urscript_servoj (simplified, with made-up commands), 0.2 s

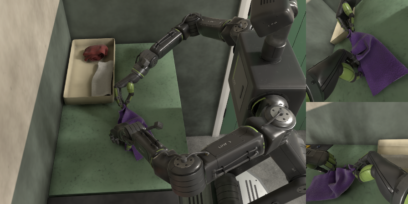R joints 54 53 -70 105 60 -27 66, 520 -94 925, 0 73 -68, 100 5 6, 0, tips 16 39 123, 22 52 125, 2 47 126, -12 47 122, -28 49 109. L joints 93 35 -115 97 87 -28 -3, 506 64 877, 8 2 -100, -43 90 -2, 24, tips 14 -27 125, 21 -67 126, 4 -64 125, -12 -62 122, -28 -66 109. Torso joints 427. Base. Camera 402 836 1959, 0 -68 -74, -100 0 0
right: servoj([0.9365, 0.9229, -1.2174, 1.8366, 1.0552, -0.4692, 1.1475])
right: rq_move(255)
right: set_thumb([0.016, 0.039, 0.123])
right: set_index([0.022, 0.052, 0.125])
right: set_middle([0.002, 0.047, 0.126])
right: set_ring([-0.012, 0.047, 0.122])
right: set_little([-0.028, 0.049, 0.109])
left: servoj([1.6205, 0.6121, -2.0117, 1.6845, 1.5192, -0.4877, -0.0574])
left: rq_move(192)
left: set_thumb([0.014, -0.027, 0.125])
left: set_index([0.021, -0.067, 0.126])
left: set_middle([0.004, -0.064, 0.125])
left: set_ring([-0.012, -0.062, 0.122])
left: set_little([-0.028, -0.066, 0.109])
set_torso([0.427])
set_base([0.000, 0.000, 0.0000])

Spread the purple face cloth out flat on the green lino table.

right: servoj([0.9374, 0.9222, -1.2179, 1.8354, 1.0569, -0.4694, 1.1462])
right: set_thumb([0.020, 0.071, 0.105])
right: set_index([0.019, 0.031, 0.115])
right: set_middle([0.005, 0.036, 0.119])
right: set_ring([-0.012, 0.048, 0.122])
right: set_little([-0.028, 0.050, 0.109])
left: servoj([1.6121, 0.6062, -2.0124, 1.6749, 1.5185, -0.4850, -0.0609])
left: rq_move(221)
left: set_thumb([0.015, -0.033, 0.124])
left: set_index([0.021, -0.060, 0.125])
left: set_middle([0.004, -0.059, 0.125])
left: set_ring([-0.012, -0.056, 0.121])
left: set_little([-0.028, -0.061, 0.109])
set_base([0.000, 0.000, -0.0004])
